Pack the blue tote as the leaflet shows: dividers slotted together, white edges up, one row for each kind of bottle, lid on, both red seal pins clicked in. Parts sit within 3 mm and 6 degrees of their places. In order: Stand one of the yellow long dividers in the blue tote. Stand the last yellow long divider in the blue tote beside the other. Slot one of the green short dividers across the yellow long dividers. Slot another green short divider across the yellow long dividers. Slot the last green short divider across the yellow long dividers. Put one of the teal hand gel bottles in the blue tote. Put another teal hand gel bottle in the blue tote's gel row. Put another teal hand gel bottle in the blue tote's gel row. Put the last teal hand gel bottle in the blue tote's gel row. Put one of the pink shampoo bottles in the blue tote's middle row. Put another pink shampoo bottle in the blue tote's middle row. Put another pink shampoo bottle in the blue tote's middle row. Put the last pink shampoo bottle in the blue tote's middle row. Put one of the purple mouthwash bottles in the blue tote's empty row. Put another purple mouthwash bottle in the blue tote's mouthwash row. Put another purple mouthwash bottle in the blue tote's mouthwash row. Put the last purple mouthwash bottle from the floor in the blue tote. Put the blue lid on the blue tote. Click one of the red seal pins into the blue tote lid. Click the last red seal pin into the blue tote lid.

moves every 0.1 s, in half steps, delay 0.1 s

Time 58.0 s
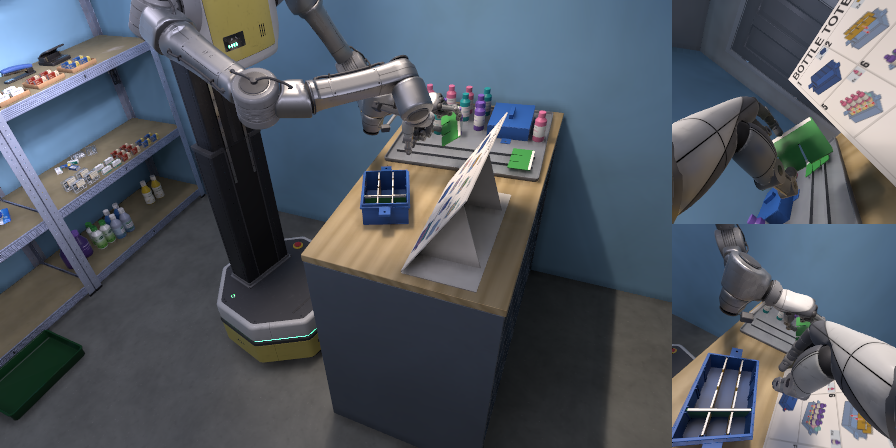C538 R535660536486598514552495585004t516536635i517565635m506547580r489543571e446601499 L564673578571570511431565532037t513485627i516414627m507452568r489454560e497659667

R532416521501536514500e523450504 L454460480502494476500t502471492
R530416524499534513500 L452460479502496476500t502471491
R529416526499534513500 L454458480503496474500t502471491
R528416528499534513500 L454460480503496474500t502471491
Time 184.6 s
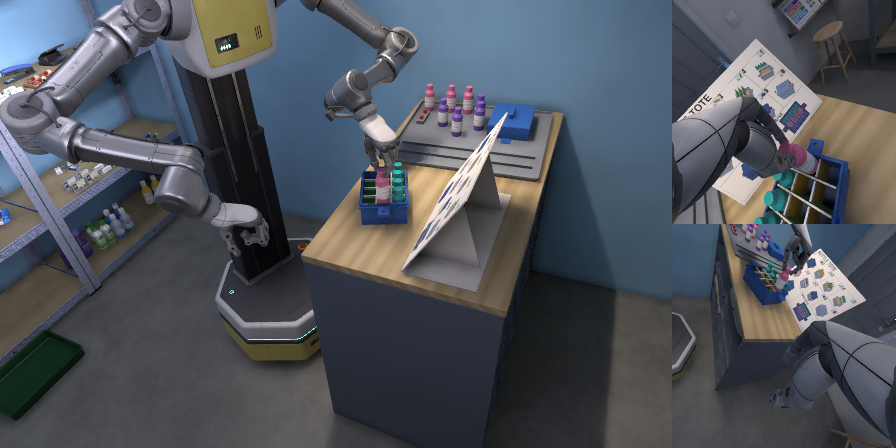C538 R430679463500600500593500536031t513518634i516583635m507547580r489544571e332597480 L512679528502600499436502577007t516465634i516433635m507451568r489454560e534632629

L499544502t501475491e490512501
L501546503t501475491e487516502
L500544504t501475491e486516504
L501536503t501475491e489512503
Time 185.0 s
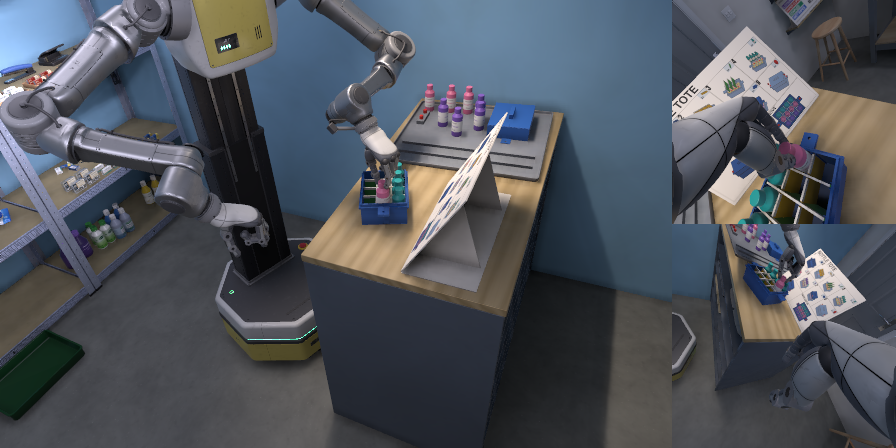C538 R430679463500600500593500536031t513518634i516583635m507547580r489544571e332597480 L512689528501600499436502577007t516465634i516433635m507451568r489454560e531635630

L501526503t501475491
L500514504t501475491
Lt501481493i504519493
Lt500493498i501507498
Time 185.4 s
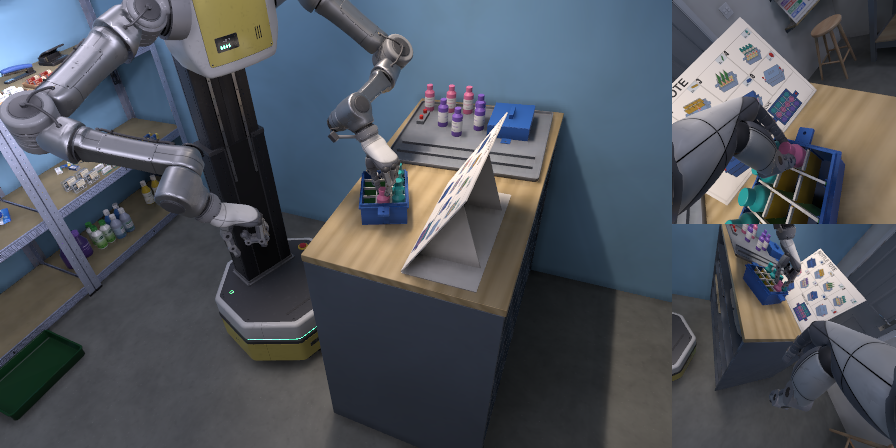C538 R430679463500600500593500536031t513518634i516583635m507547580r489544571e332597480 L512693528502600499436502577007t516465634i516433635m507451568r489454560e530637631

Lt500501500i500499500
hold
Lt500501500
Li500500499
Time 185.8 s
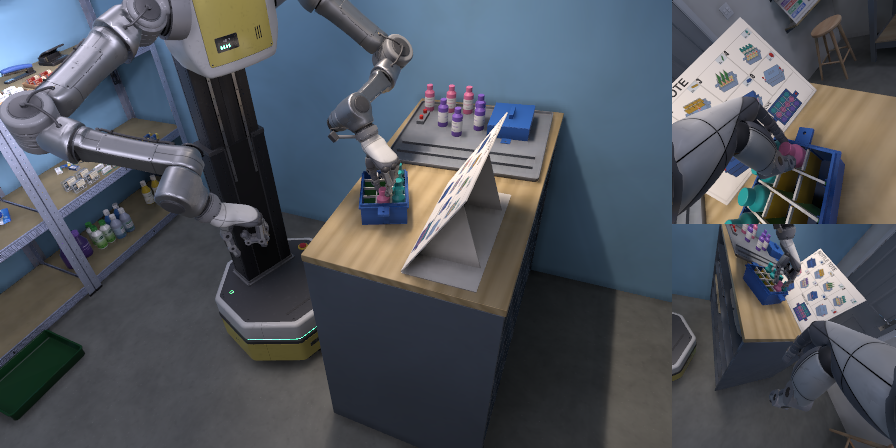C538 R430679463500600500593500536031t513518634i516583635m507547580r489544571e332597480 L512693528502600498436502577011t516467634i516430636m507451568r489454560e530637631

Lt500502500i500498500
Lt499506500i500494500m500501503r500501503
Lm500501505r500501506
Lt500503500i500498500m499500507r500501506
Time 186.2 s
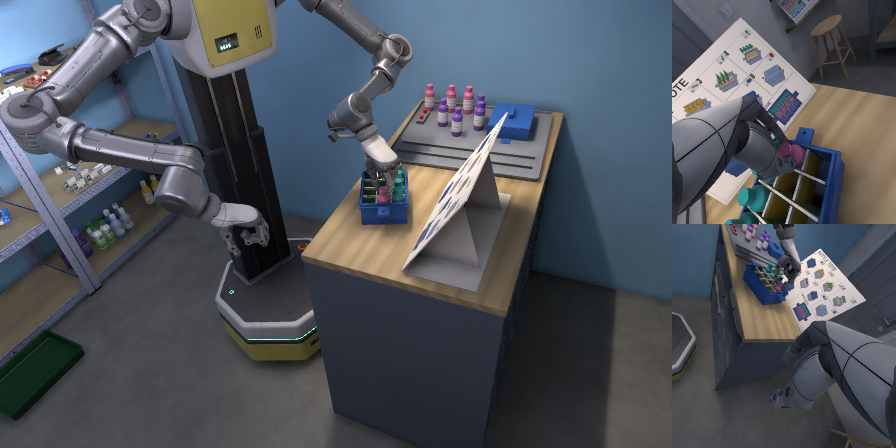C538 R430679463500600500593500536031t513518634i516583635m507547580r489544571e332597480 L512693528501600498436502577017t515472634i516426635m507452570r489454563e530637631

L501494503500498500500m499500507r500501506
L501474505500492500500m500500503r500501505
L505454515500486500500m500500502r500502504
L521452544500478500500m500500502
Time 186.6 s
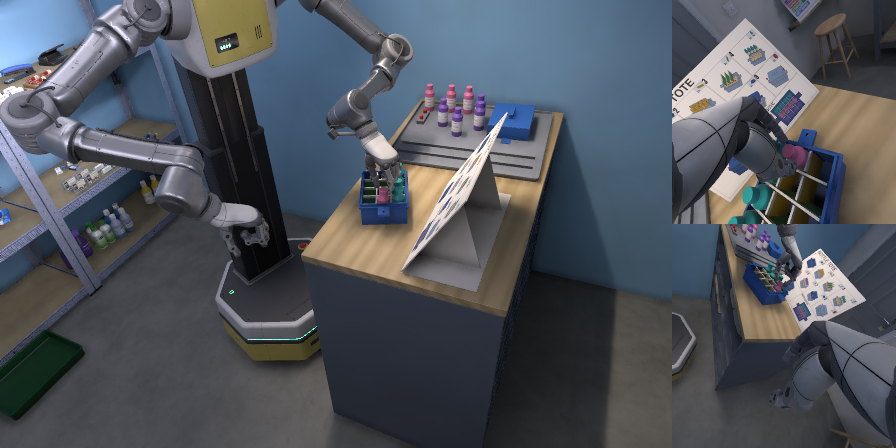C538 R430679463500600500593500536031t513518634i516583635m507547580r489544571e332597480 L513688529501600498432502574018t515472634i517426635m507453576r489456570e531636631

L538462575500470500500r500501501e515492550
L547480594500470500500m500500502r500500501e516490569
L550494602502472501500m500500502e510490579
L551500603502472501500m500500502e505490584
